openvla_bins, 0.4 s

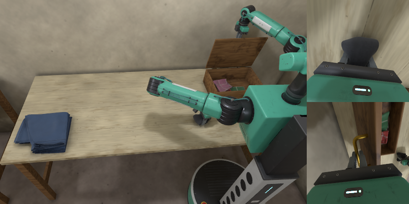R 612 -451 1526, -3 68 73, 11 73 -67, 10. L 337 130 1464, -8 68 73, -21 -72 66, 45. Base. Camera 1169, 3 -67 -74

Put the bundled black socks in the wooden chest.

128 128 128 128 128 128 16 128 128 128 128 127 129 78 128 128 128
